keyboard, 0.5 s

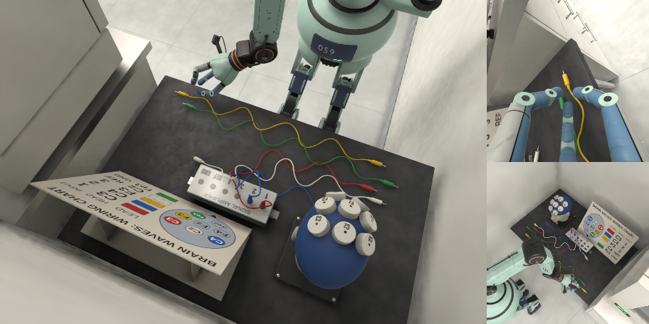R -145 789 637, -77 63 -2, 63 77 1, 19, tips 0 -18 146, 15 9 146, -15 9 146. Base. Camera 839, -1 91 42, 100 1 0

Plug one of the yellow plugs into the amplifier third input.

> a25 f12 s7 e2
